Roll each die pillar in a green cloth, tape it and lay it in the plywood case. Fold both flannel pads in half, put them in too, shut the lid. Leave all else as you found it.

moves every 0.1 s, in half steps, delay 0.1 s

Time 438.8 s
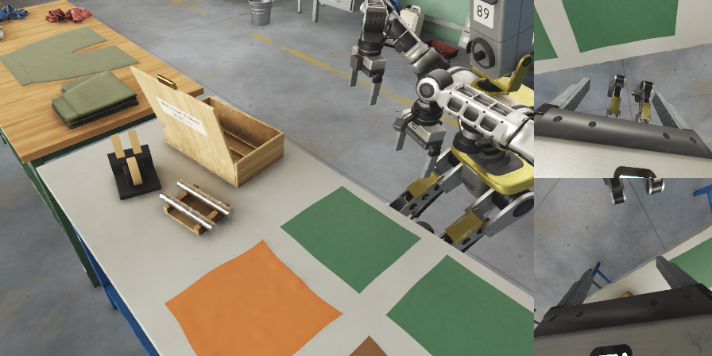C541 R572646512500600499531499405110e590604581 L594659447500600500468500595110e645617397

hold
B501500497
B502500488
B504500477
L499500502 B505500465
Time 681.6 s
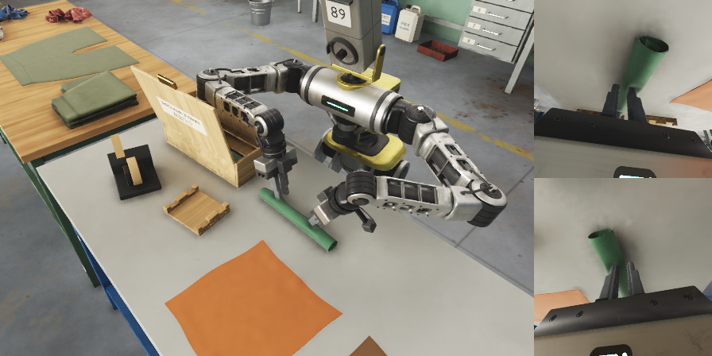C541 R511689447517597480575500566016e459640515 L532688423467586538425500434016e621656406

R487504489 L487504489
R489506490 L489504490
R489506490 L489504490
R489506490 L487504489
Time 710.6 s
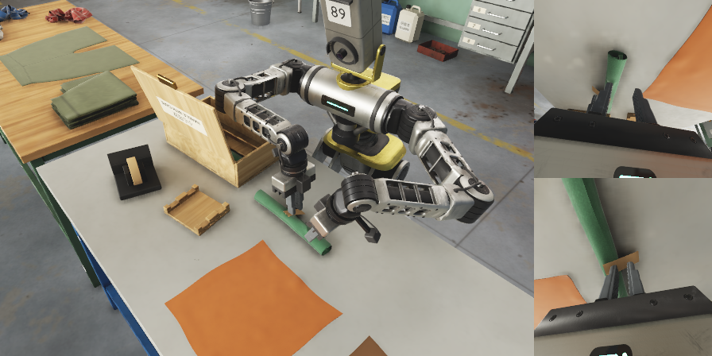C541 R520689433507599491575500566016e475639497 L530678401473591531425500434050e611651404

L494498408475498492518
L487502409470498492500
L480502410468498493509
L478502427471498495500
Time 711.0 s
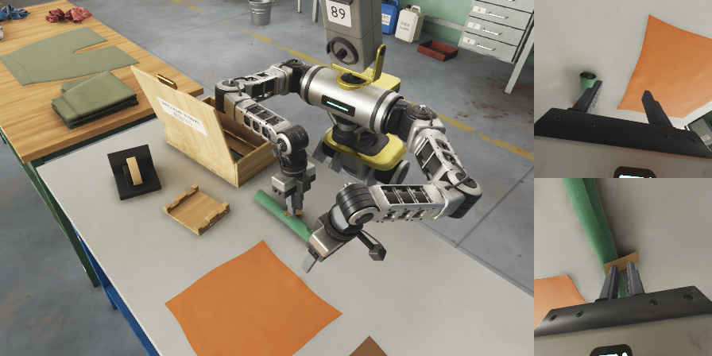C541 R520689433507599491575500566016e475639497 L529677381478597514425493434080e603647404

L482502446479498497500
L487502471488500496500
L494500490
hold
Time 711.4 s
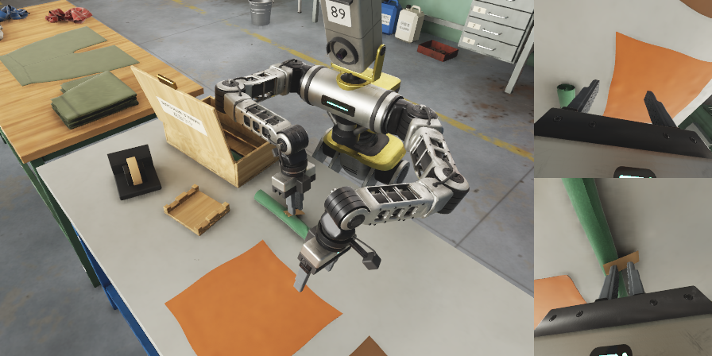C541 R520689433507599491575500566016e475639497 L525678371481598502425487435080e596644405

hold
R495502497504500502500
R490502493506500505500
R487502491510500507503
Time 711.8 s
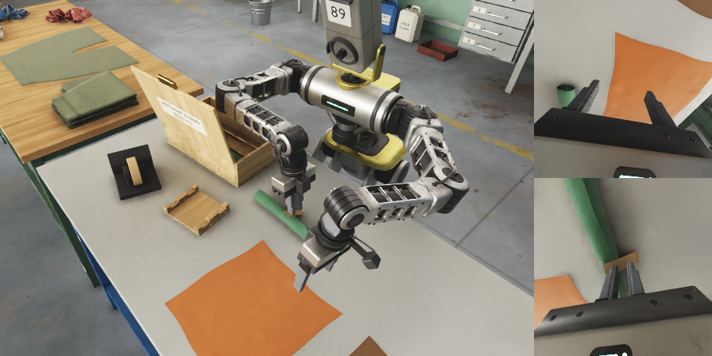C541 R519689433507600493575500566016e475639496 L525677371481598501425487435080e596644405

R486504493510500507503
R484504492509500509500
R487504491507500508500
R487504491
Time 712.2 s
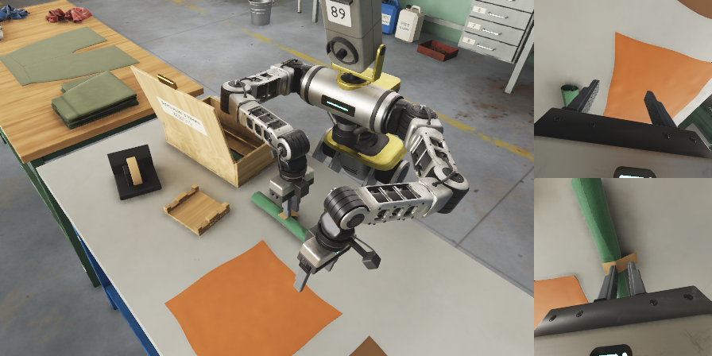C541 R516689431501600499575500566019e479638493 L525677371481598501425487435080e596644405

R487504491
R487504489
R487506489
R487506489
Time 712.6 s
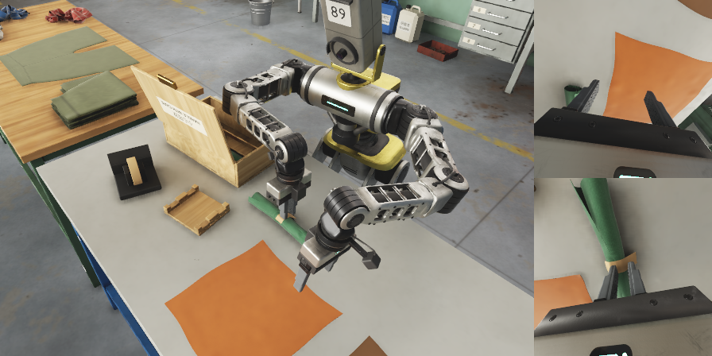C541 R514689429500600500575500566019e480638492 L525677371481598501425487435080e596644405

R489506490
R489506490
R488508492
R487506489
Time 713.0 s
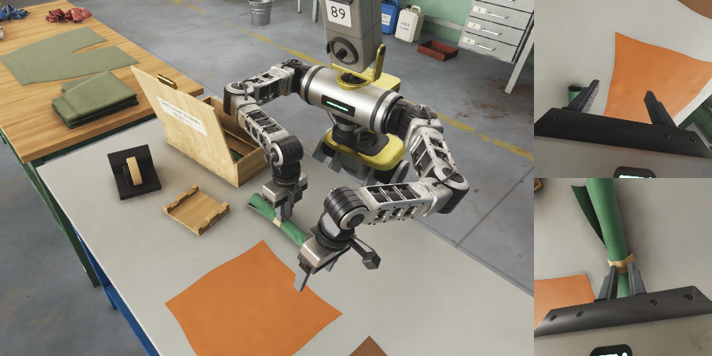C541 R512689427500600500575500566019e481639492 L525677371481598501425487435080e596644405

R489502490
R489502490500500500497
R487502489500500500508
R487502489
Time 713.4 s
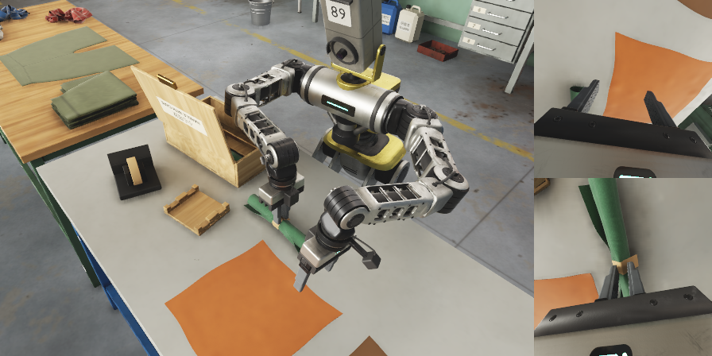C541 R509690425500600500575499566017e482639491 L525677371481598501425487435080e596644405

R487502489
R487502489
R487504489
R487506489
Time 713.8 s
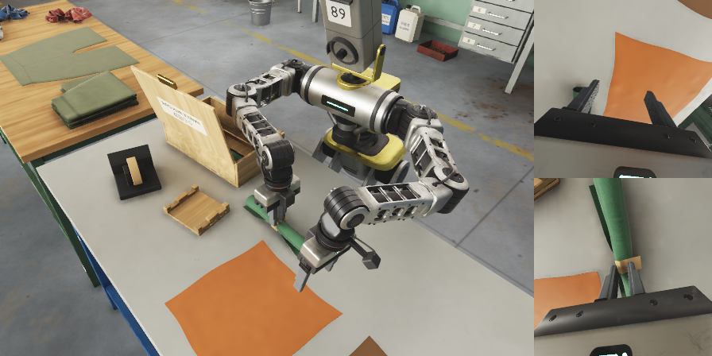C541 R507689423500600501575499566017e483640490 L525677371481598501425487435080e596644405

R489506490
R490504488
R490506488
R489506490
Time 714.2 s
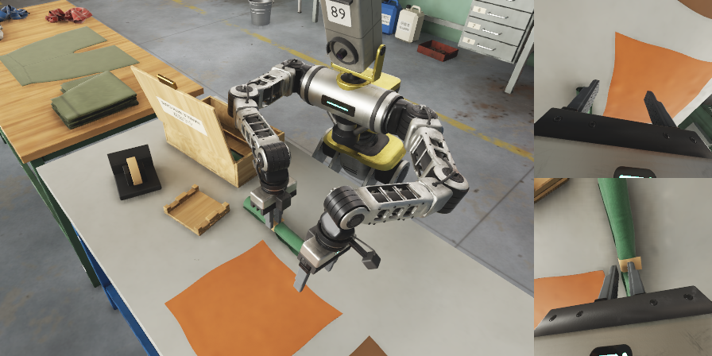C541 R505689421500600501575500566017e484640489 L525677371481598501425487435080e596644405

R491504491
R495504493
hold
hold
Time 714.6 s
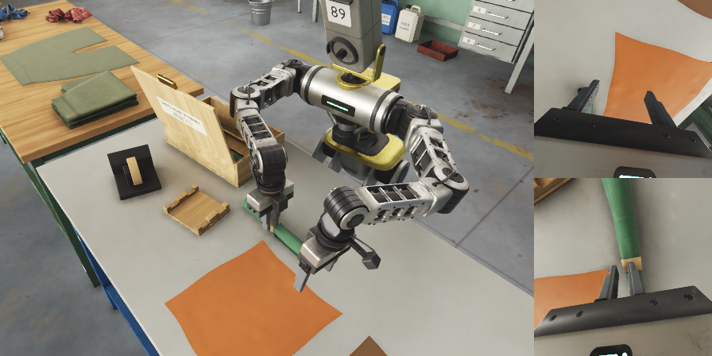C541 R503689419500600501575500566017e486640489 L525677371481598501425487435080e596644405

R500498500
R504490502
R516486512
R528486525e486482511
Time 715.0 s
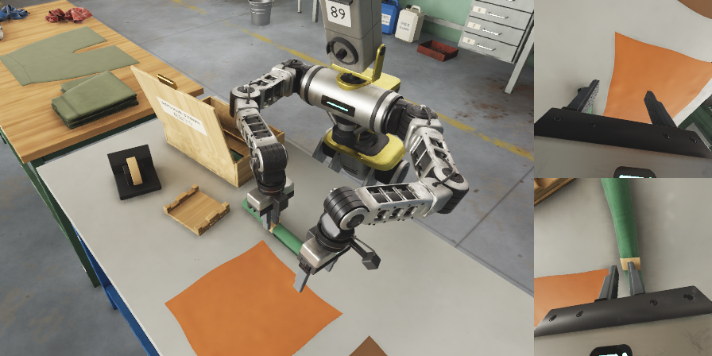C541 R504688420500600500575500566017e486640489 L525678371481598501425487435080e596644405

R532494529 Le502494501
R531504528
R521510517
R508514506
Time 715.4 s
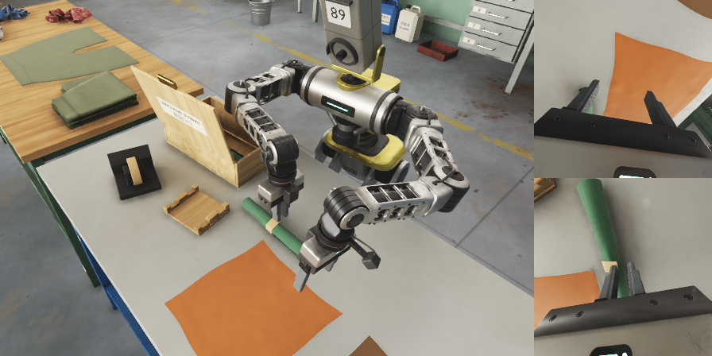C541 R510687426500600500575500566017e482638491 L525677371481598501425487435080e596643405

R500514500
R498510499
R496504496
R491504491
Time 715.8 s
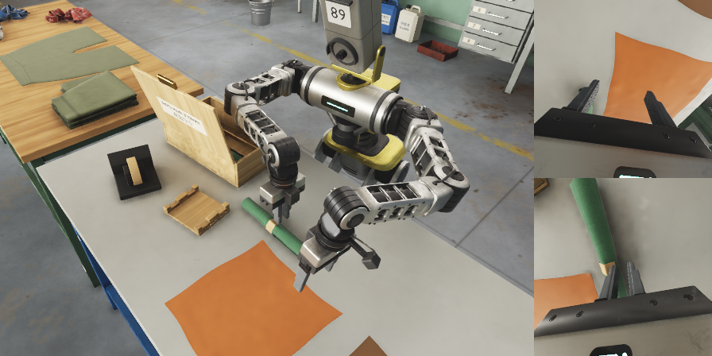C541 R510689426500600500575500566017e482639491 L525677371481598501425487435080e596643405

R487504489
R487504489
R489504490
R489504490
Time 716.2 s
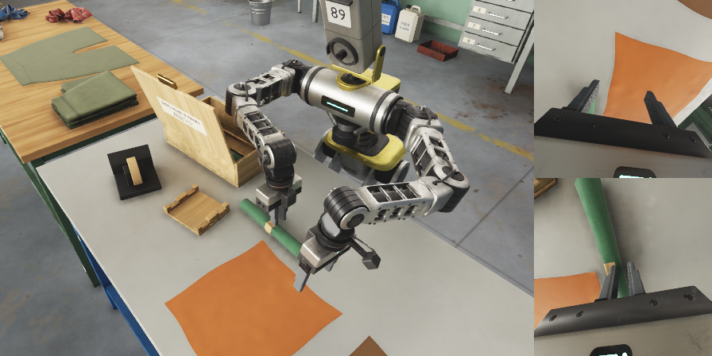C541 R508689423500600500575500566017e483639491 L525677371481598501425487435080e596643405

R489504490
R489504490
R489504490
R489506490
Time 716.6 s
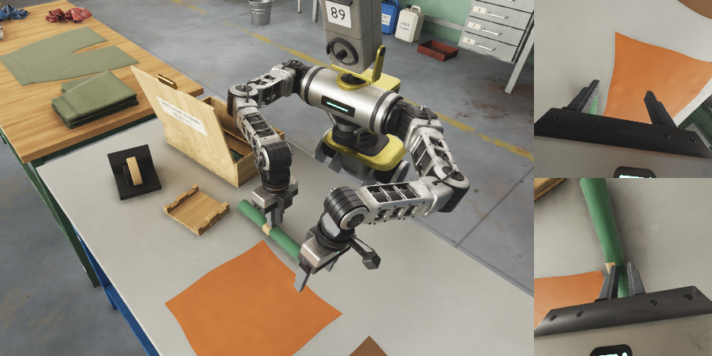C541 R505689421500600500575500566017e484640490 L525677371481598501425487435080e596643405

R487506489
R487506489
R489508490
R489508490
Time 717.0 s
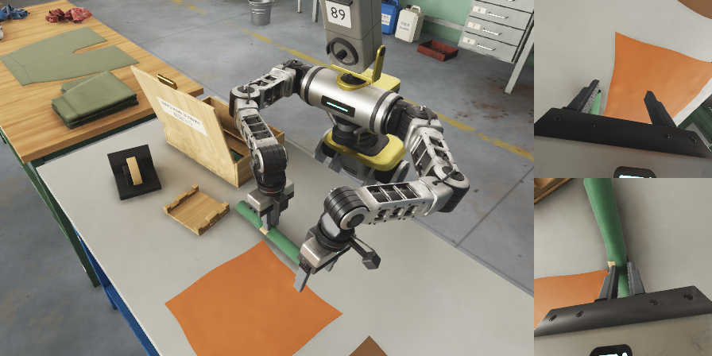C541 R503689419500600500575500566017e485640489 L525677371481598501425487435080e596643405

R489506490
R489502490
R488500488
R488500488
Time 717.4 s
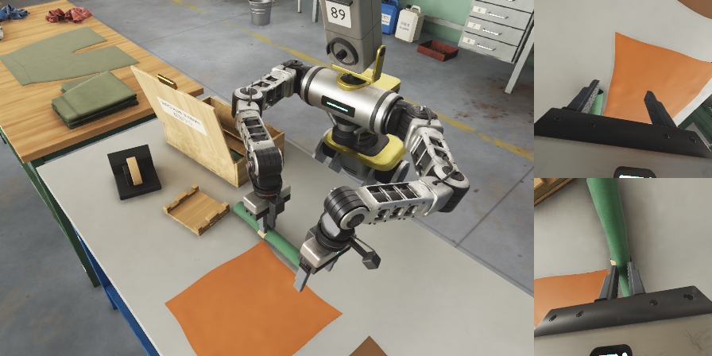C541 R501690417500600500575500566018e487641488 L525677371481598501425487435080e596643405

R487502489
R489502490
R494504495
R497504496
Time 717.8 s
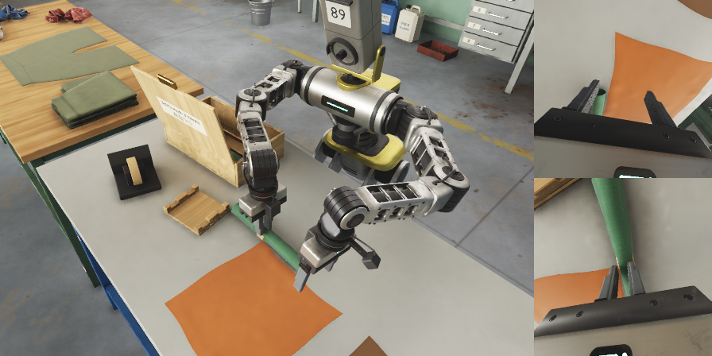C541 R498689415500600500575499566017e490641486 L525677371481598501425487435080e596643405

hold
hold
hold
R500502500500498500503
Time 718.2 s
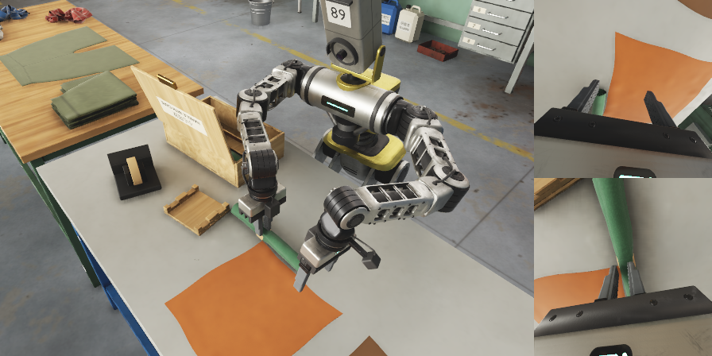C541 R498689415500600500575500566017e490641486 L525677371481598501425487435080e596643405

R500498500500498500505
R500496500
R500492500499500502507
R500492500
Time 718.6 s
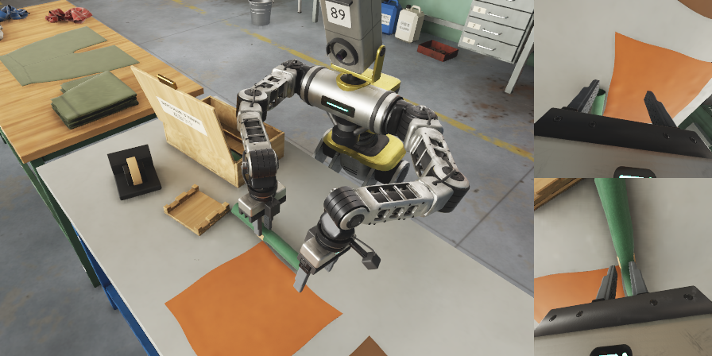C541 R498689415500600500575500566030e490641486 L525678371481598501425487435080e596643405

R502494501498500504513
R505498503495502506500
R506500505491500509500
R504506506491500509500e476490513
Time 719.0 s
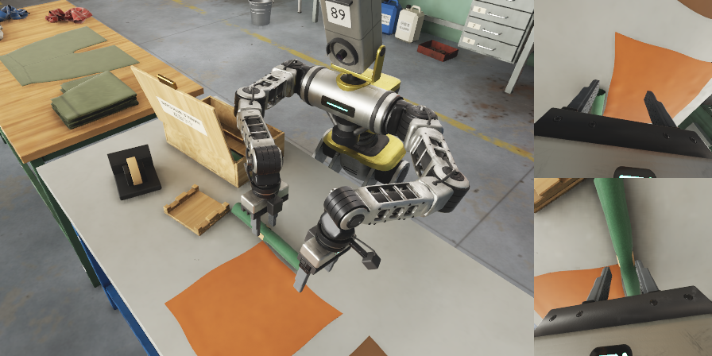C541 R499687415496600498575504566042e489640487 L525677371481598501425487435080e596643405

R503512504494500508500
R502516501495500506500
R500520500495500506500
R499520497496500504500
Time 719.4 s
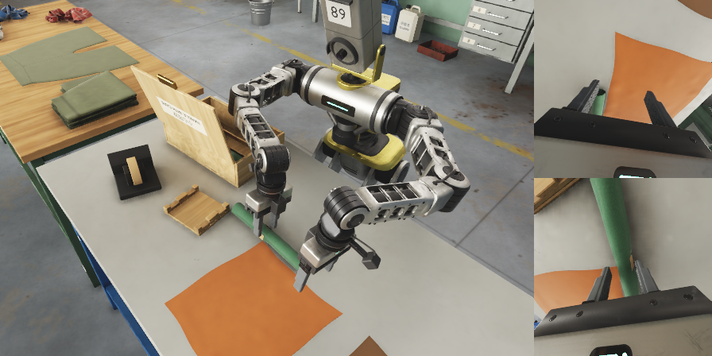C541 R499690416490599492575512566042e485639489 L525678371481598501425487435080e596643405

R499518497496500503500
R498514499
R497510501
R498506499
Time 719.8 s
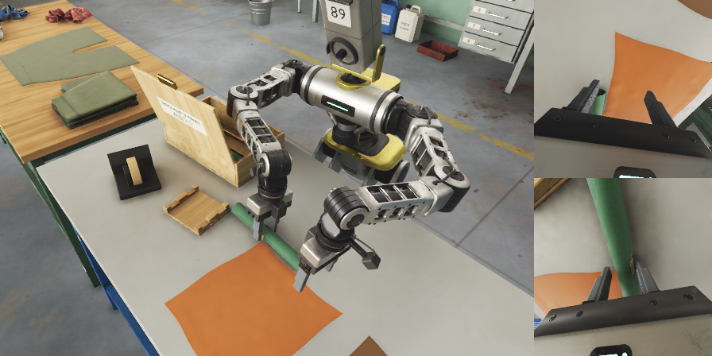C541 R499694416488599490574515565042e484640490 L525678371481598501425487435080e596643405

hold
hold
hold
R500500500500500500460
R500500500500500500460
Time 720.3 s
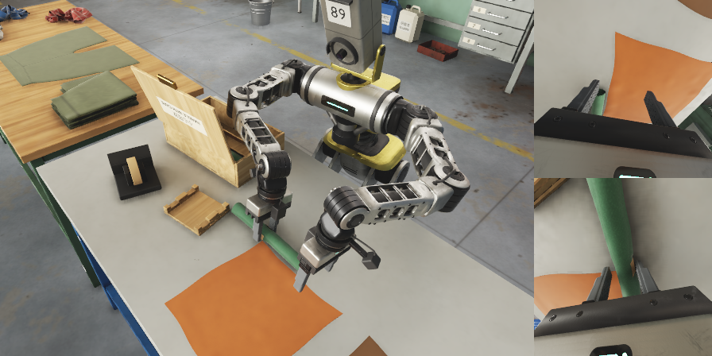C541 R499694416488599490574515565042e484641490 L525677371481598501425487435080e596643405

R500498500499500502468
R500498500
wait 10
R500494500
R500490500
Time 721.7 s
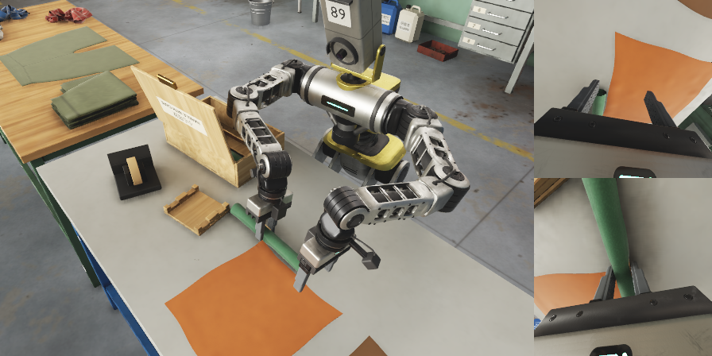C541 R499694416488599490574516565027e484641490 L525678371481598501425487435080e596643405

R502482501501500498500
R503472504
R503466504
R504460504
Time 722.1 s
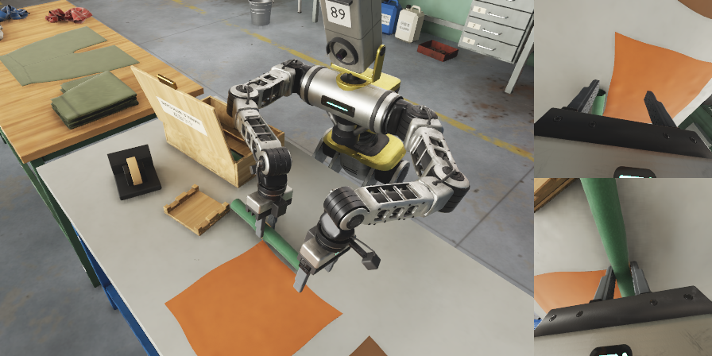C541 R499691416489599491574514565027e484640490 L525678371481598502425487435080e596643405

R508446511
R513438520e495460515
R520428537497498501500
R526422551
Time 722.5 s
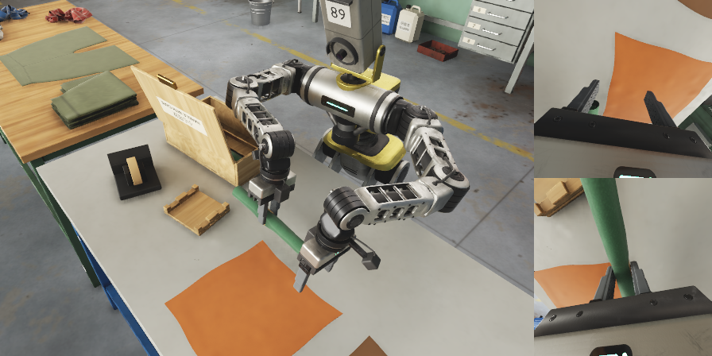C541 R501680419489599491574515565027e484634491 L525678371481598502425487435080e596643405

R526424560496498503500
R522436564
R511452568499498502500
R500464572500496500500e462478546
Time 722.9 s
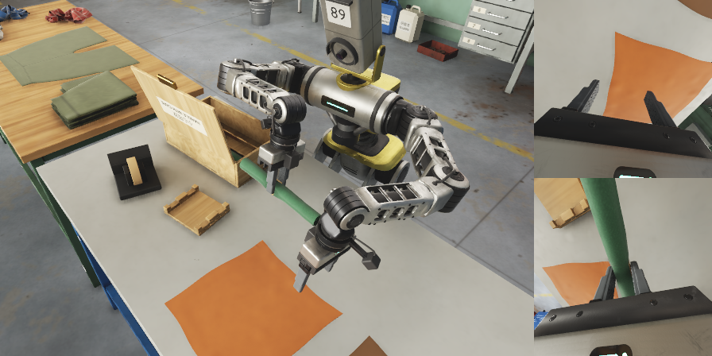C541 R506666432487598488573518566027e478625499 L525678371481598502425487435080e596643405

R489472581e454482557
R478474590500498500500e449486566
R468478596500498500500e447492576
R462480599500496500500e448498583
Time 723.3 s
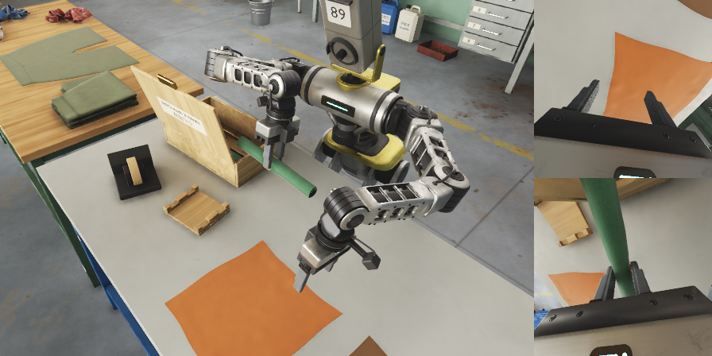C541 R503661450487598487571518568027e468622511 L525678371481598502425487435080e596643405

R459484600e452502588
R457486595503496499500e458506589
R457490588e465512585
R457494582503498499500e471514586
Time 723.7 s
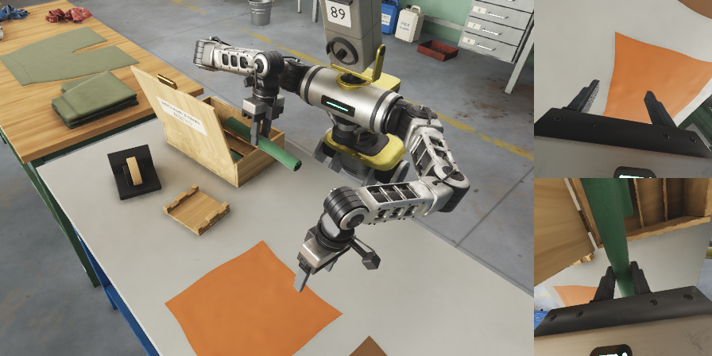C541 R494659471488599488569517570027e458622530 L525678371481598502425487435080e596643405

R455498582503498499500
R452498583503498499500
R448498583504498497500
R448500583
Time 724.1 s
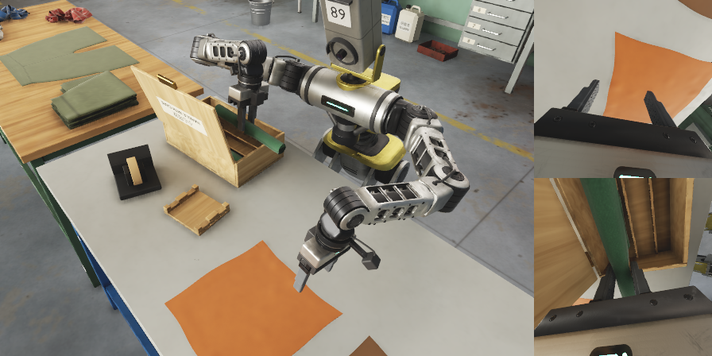C541 R484659489489599489569515571027e452627549 L525678371481598502425487435080e596643405

R449500580501498498500
R452502574503496499500
R456504565504498497500
R464504556504498497500
